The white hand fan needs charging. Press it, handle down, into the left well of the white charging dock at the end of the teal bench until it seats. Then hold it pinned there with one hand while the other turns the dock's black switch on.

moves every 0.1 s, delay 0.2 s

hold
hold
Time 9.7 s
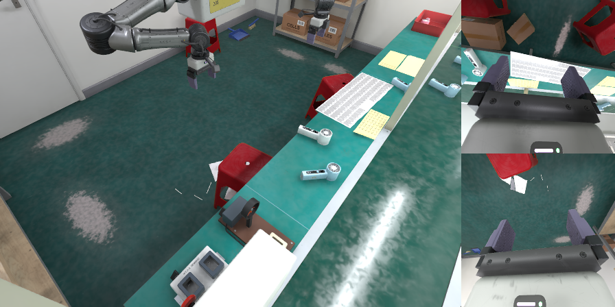C549 R472653482500600500434500425094e392598468 L611659587500600500566500575094e605616668

R500500499e500502500 Le500502500
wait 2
R500500500
hold
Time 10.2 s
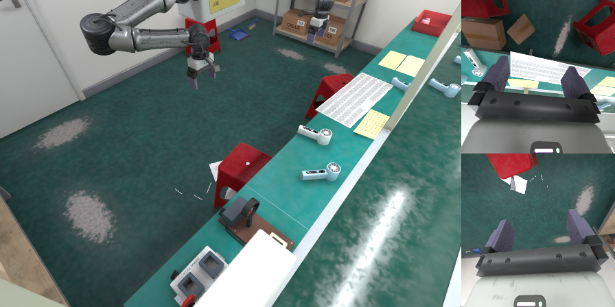C549 R472653482500600500434500425094e392598468 L611659587500600500566500575094e605617668

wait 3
B500499498
B500496489
B500491476
B500485461
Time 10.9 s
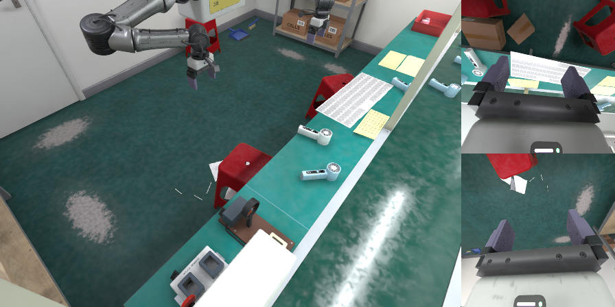C549 R471654482500600500433500426094e390599469 L611659585500600500567500574094e605617666

B501480449
B502476440
B503473432
B504471426
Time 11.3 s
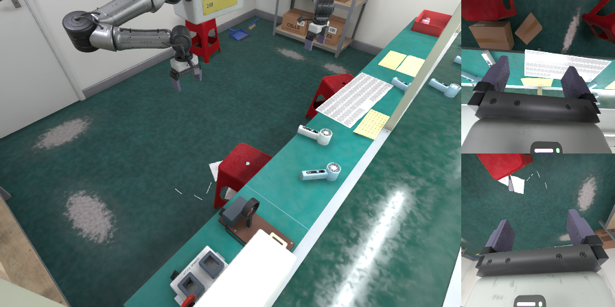C549 R450654478500600500423500436094e369598476 L603659561500600500577500564094e609617642

B506471424
B508471423
B509472425
R500500500 B510475431
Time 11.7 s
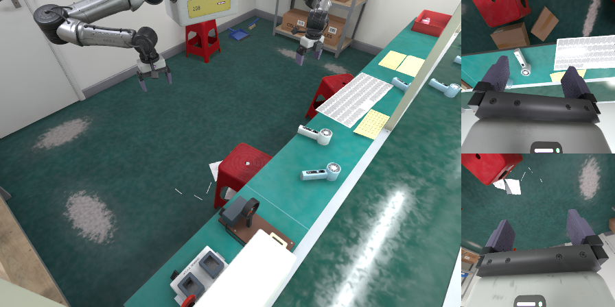C549 R418653476500600500411500454094e338598493 L585659523500600500589500545094e610617601

B510479439
B509483449
B507487460
B505491473
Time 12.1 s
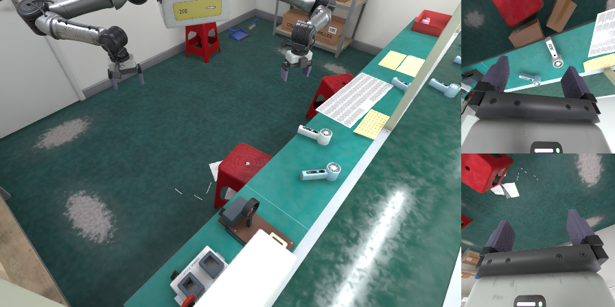C549 R393653478500600500404500472094e318598510 L566659494500600500596500528094e604617566

B503496486
hold
hold
hold
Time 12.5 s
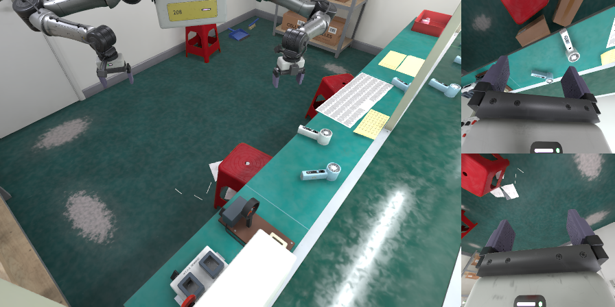C549 R386653480500600500403500477094e313598515 L560659486500600500597500523094e602617556

hold
hold
hold
hold
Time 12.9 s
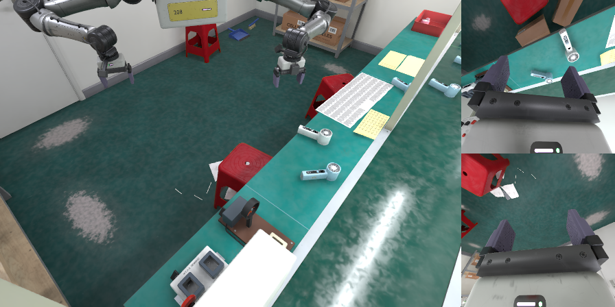C549 R386653480500600500403500477094e313599515 L560659487500600500597500523094e602617557

hold
R500501500
R500503500e500503500 Le500502500
R500505500e500506500 L500499500e501504499
R500507500e500508500 Le501505499
R500509500e500509500 Le501506499
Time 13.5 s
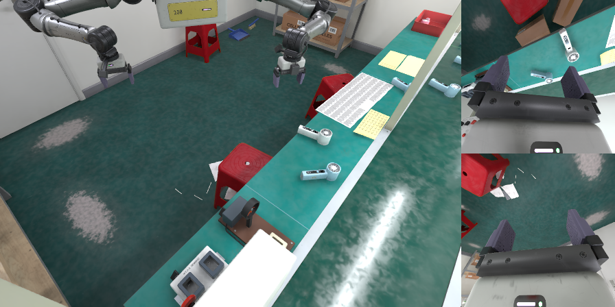C549 R386654480500600500403500477094e313600515 L560659487500600500597500523094e602618556

R500511500e500510500 Le501507499
R500512500e500512500 Le501509498
R500513500e500514500 Le501509498
R500515500e500516500 Le501510498
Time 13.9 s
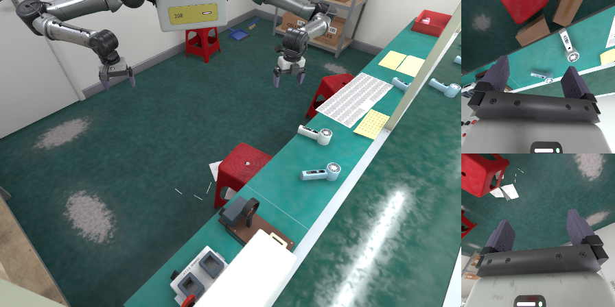C549 R386659480500600500403500477094e313604515 L560659487500600500597500523094e603621556

R500517500e500517500 Le501512497
R500519500e500518500 Le501513497
R500519500e500519500 Le501513496
R500520500e500520500 Le501513496
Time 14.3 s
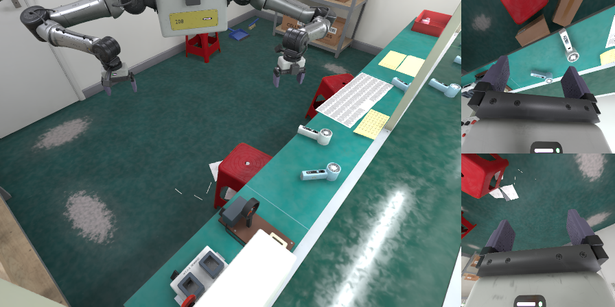C549 R386666480500600500403500477094e313612515 L560659487500600500597500523094e603626555

R500521500e500521500 Le501514496
R500522500e500521500 Le501514495
R500523500e500522500 Le501515495
R500523500e500523500 Le500515494
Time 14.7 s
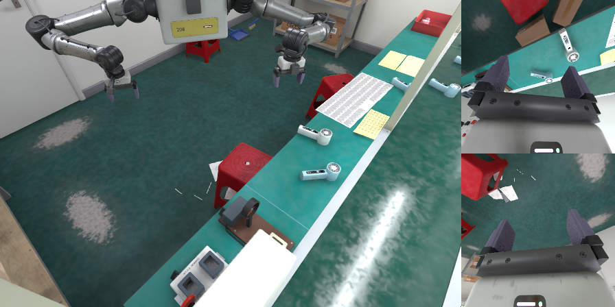C549 R386674480500600500403500477094e313620515 L560659487500600500597500523094e604631553

R500523500e500522500 Le500515494
R500523500e500523500 Le500515494
R500522500e500522500 Le500515494
R500521500e500521500 Le500515493
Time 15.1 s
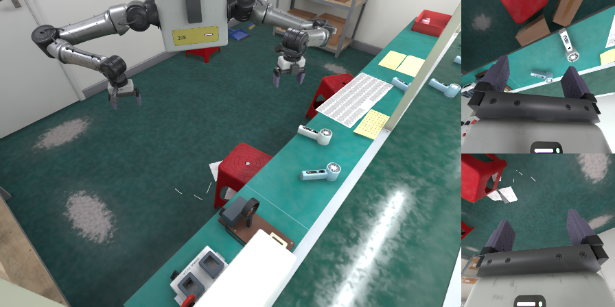C549 R386684480500600500403500477094e313630515 L560659487500600500597500523094e604638551

R500521500e500522500 Le499516493
R500520500e500521500 Le499515493
R500520500e500520500 Le500512493
R500520500e500520499 Le501508495
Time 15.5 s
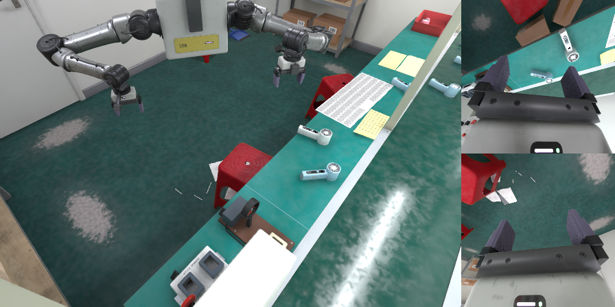C549 R386693480500600500403500477094e313639515 L560658487500600500597500523094e604644548

R500519500e500520500 Le502505496
R500518500e500519500 Le502504497
R500517500e500518500 Le501504497
R500516500e500517500 Le501503498
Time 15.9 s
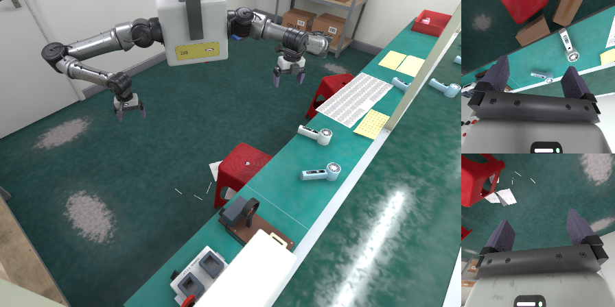C549 R386702480500600500403500477094e313648515 L560658487500600500597500523094e604647546

R500514500e500515500 Le501502498
R500513500e500513499 L500501500e501502499
R500511500e501512499
R500509500e500509500 Le500501500
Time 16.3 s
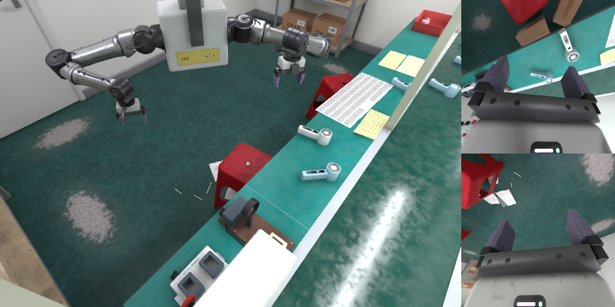C549 R386708480500600500403500477094e313654515 L560658487500600500597500523094e605648545

R500507500e500506500 Le500499500
R500505500e500505500
R500503500 L500501500
hold
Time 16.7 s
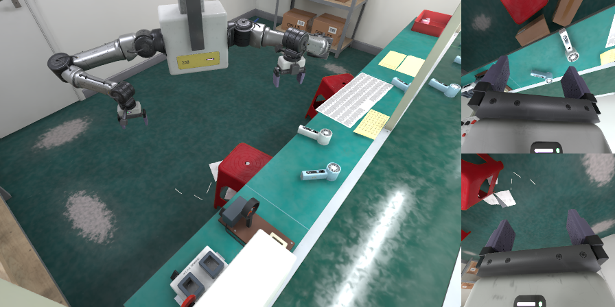C549 R386712480500600500403500477094e313657515 L560659487500600500597500523094e605648545

hold
L505505498499507500490e503497508
L512510496497515500500e505493516
L519515494495523500500e506492522
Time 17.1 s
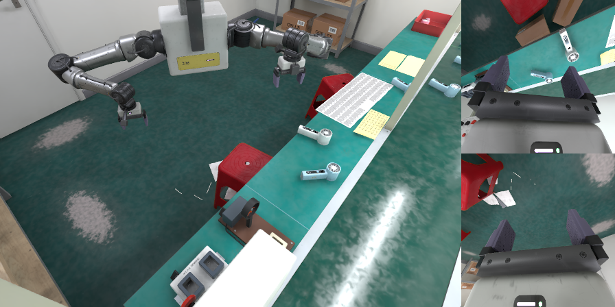C549 R386712480500600500403500477094e313657515 L560659486500600500597500522094e605648546

L524518492494528500500e506497524
L528521491493531501500
L531523490493533501500
L534525489493533502500
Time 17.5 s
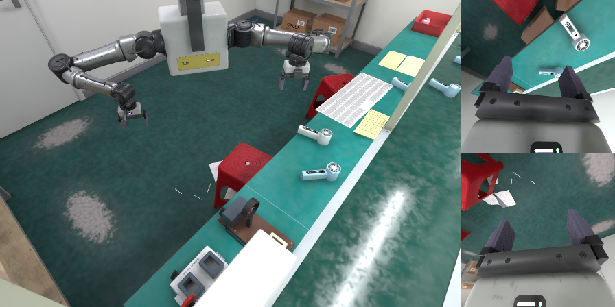C549 R386712480500600500403500477094e313658515 L569665483498600493599501487084e607647555

L536527488494533503500
L538528488494532503500
L539529488494532504500
L540530488495532505500
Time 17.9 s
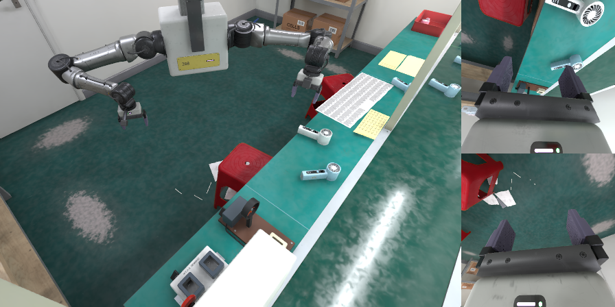C549 R386712480500600500403500477094e313658515 L584676479489598487582501443084e608650562

L540530488496533505500
L538529488496533505500
L536529489497532506500
L534529490498532506500
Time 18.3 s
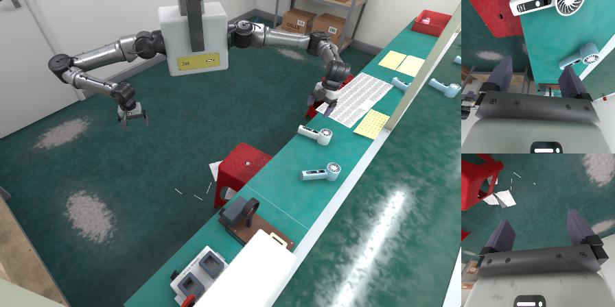C549 R386712480500600500403500477094e313658515 L601689474476596488547501411084e608654559

L531529492499533506500e490510466
L526527494499533506500e489508460
L521525495500533507500
L515523498502532506500
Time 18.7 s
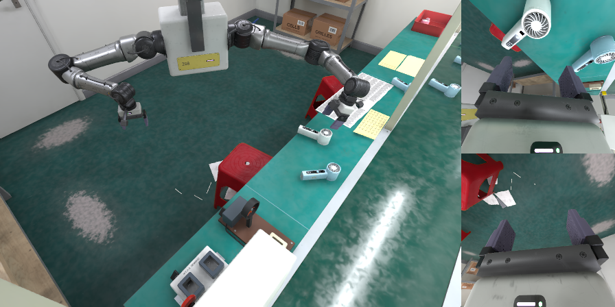C549 R386712480500600500403500477094e313657515 L615701470464593500501500400084e604659545

L509520500502531506500
L504515501502525505500
L501510501502518503500
L500504501501510501500
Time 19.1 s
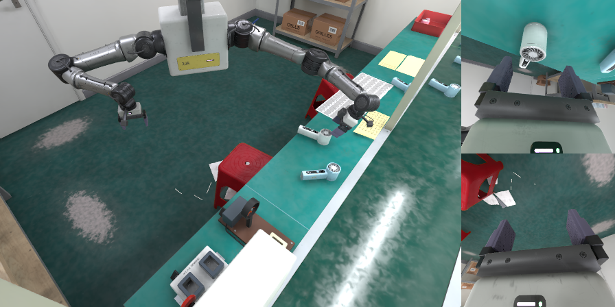C549 R386712480500600500403500477094e313658515 L621710470459589519458500409084e597662529

L500501500
hold
hold
hold
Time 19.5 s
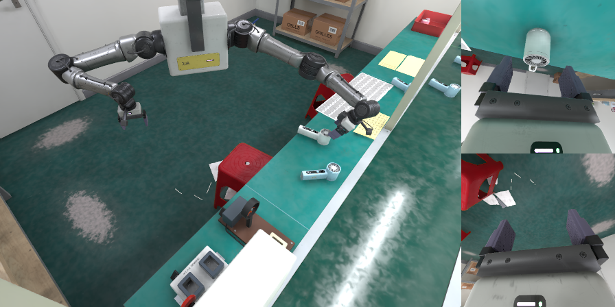C549 R386712480500600500403500477094e313658515 L621712470460588525447500415084e595662527

L495510503500500500494
L491519506
L488525509
L488525508
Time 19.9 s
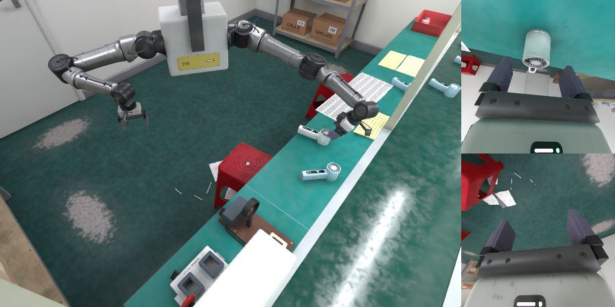C549 R386712480500600500403500477094e313658515 L620716471460588525447500415084e596665529

L489524507
L491522506
L492519506
L493517505e501504506
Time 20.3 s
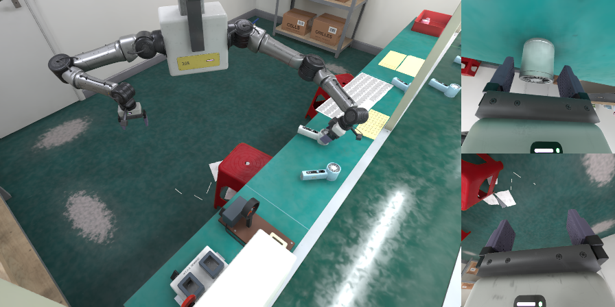C549 R386712480500600500403500477094e313658515 L615726475460588525447500415078e597670535

L495510503
hold
hold
hold
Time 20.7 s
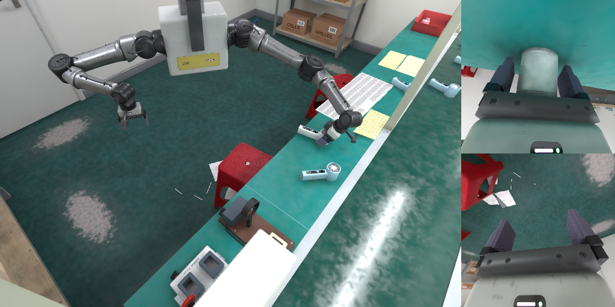C549 R386712480500600500403500477094e313657515 L613731476460588525447500415078e598671536

L500500500500500500460
L500500500500500500460
L500500500500500500460
hold
L500500500500500500460
L500500500500500500460
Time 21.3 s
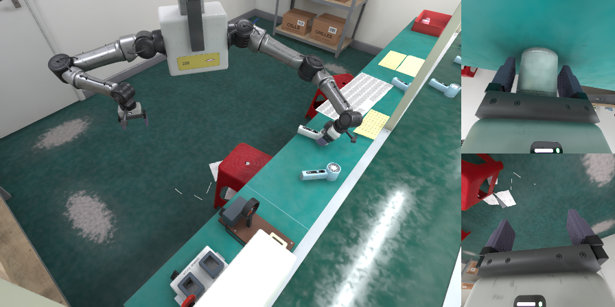C549 R386712480500600500403500477094e313657515 L613731476460588525447500415066e598671536

L500500500500500500460
L500500500500500500490
L500498500500500500490
L500488500500500499490
L499476499499501498500
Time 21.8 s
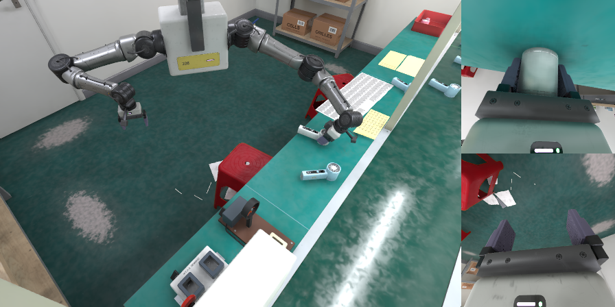C549 R386712480500600500403500477094e313657515 L613731476460588525447500415057e598671537

L498464498494502492500
L494456496490504485500
L485455495486506480500
L476458492484507479500
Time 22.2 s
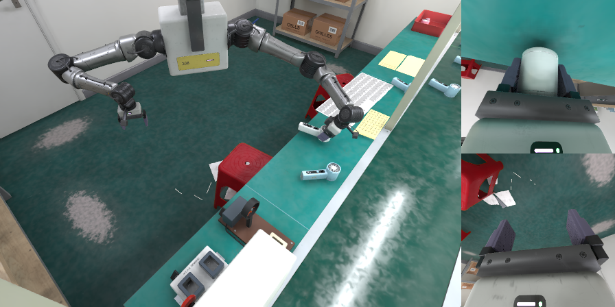C549 R386712480500600500403500477094e313657515 L612720475469593520445500416056e603664545

L468463490484507480500
L464466489485506481500
L461470489485505483500
L459472488486505484500e501491498
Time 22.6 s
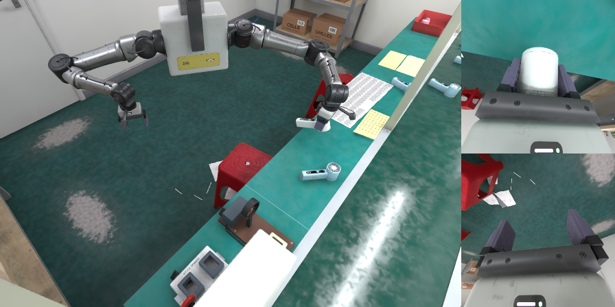C549 R386712480500600500403500477094e313657515 L601703472501600500437500422056e606658554

L457475488486506485500e498495489
L456476487486506485500e496498483
L455479486486505486500
L455480486486505486500
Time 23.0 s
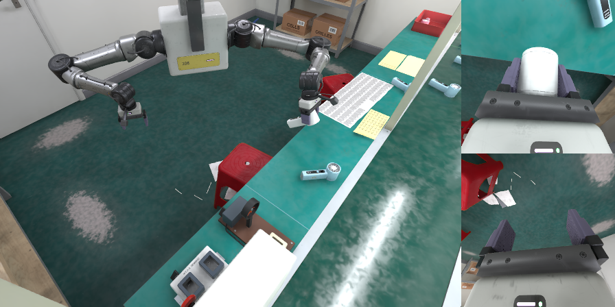C549 R386712480500600500403500477094e313658515 L584691467524595477431500427056e606656551

L454482486486505487500
L453483485486504487500
L453485484485504487500
L452486483484505486500
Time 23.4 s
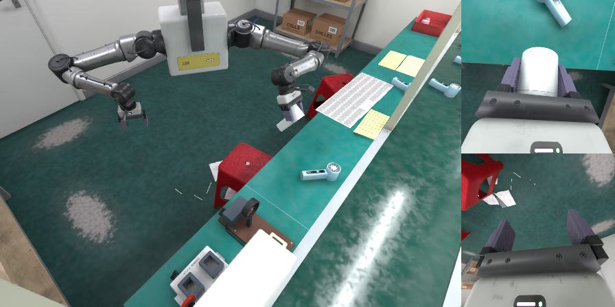C549 R386712480500600500403500477094e313658515 L565683461539581457426500432056e601658537

L453489483484505487500
L455491483485505488500
L464493486487504490500
L474495490490503492500
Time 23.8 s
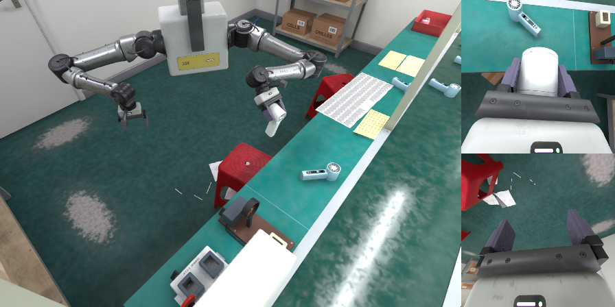C549 R386712480500600500403500477094e313658515 L545678454550560437422499438056e591661520

L488497495495502496500
L497499499
hold
hold
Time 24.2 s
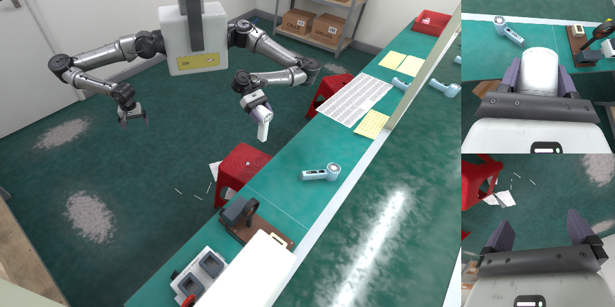C549 R386712480500600500403500477094e313658515 L535676450552547429420500441056e587662514

hold
hold
B502496502
B507489504
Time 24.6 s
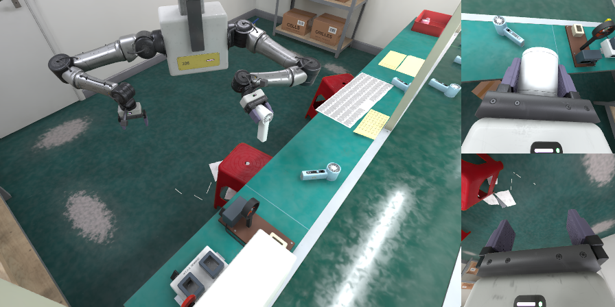C549 R386712480500600500403500477094e313657515 L535676451552547429419500441056e587662514

B514481507
B519473509
B523466512
B528459514
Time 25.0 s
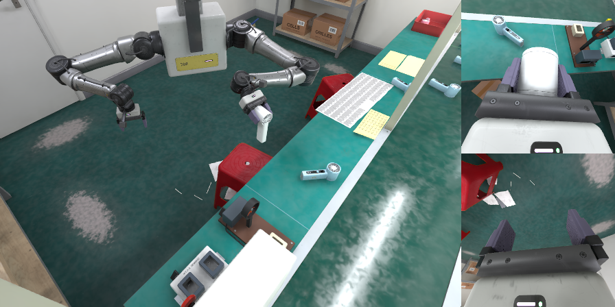C549 R384712474500600500403500475094e308658506 L533676447553547430420500440056e582662510

B531454517
L499499498 B533448518
B535444519
B536441520
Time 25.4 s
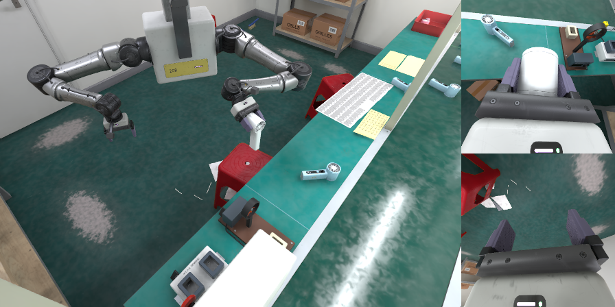C549 R373712455500600500404500471094e296658482 L524676435556547432423500436056e569662499

B536439521
B535439521
B534439521
B531441520
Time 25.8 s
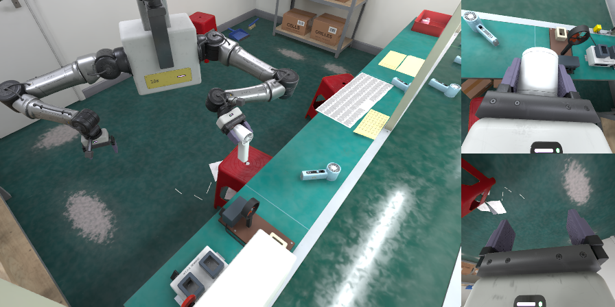C549 R359712429500600500406500465094e280658451 L510676418560547435427500432056e552662485

B528444518
B525448517
L501500501500500499500 B522453515
B519460513
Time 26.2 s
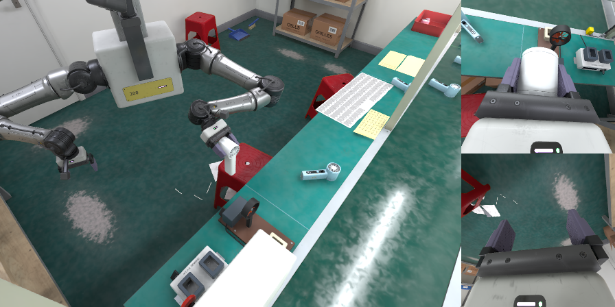C549 R346712405500600500408500460094e266658424 L498676402564547439431499428056e536662472

B515467511
B511475509
B507484505
B503493502
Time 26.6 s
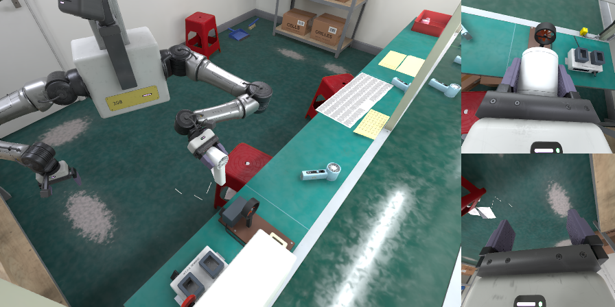C549 R338712389500600500410500457094e259658407 L490676392566547441434500425056e526662465

L502499502
hold
hold
hold
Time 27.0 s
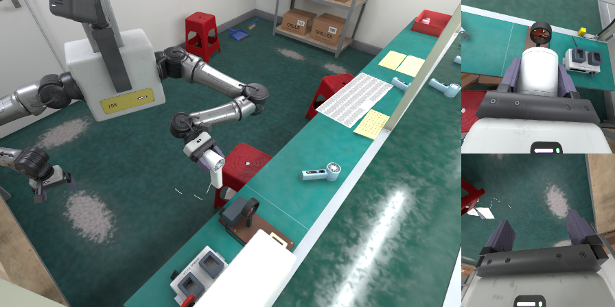C549 R337712387500600500410500456094e258657405 L489676391567547442434500425056e525661464

hold
hold
hold
hold
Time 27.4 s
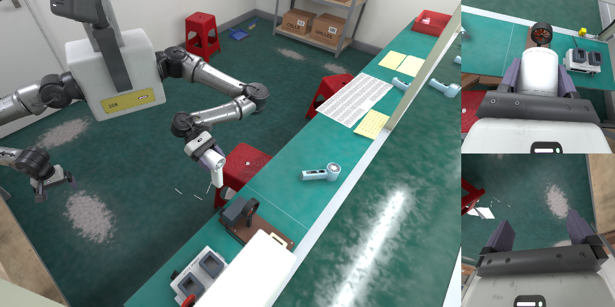C549 R337712387500600500410500456094e258657405 L489676391567547442434500425056e525661464

hold
R506499494499499499500 L497499489499500500500
R513498488497498499500 L494499476497500500500
R524496477494497498500 L491499462495500500500
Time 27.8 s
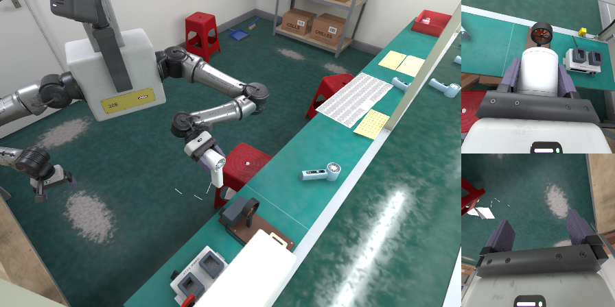C549 R337712387500600500410500456094e258659405 L489676391567547442434500425056e524662463

R532494469492495497500 L489499453494500501500
R539493463490494496500 L489499448494500501500
R541493461489494496500 L490500447494500501500
R542492460489494497500 L493502447494501500500
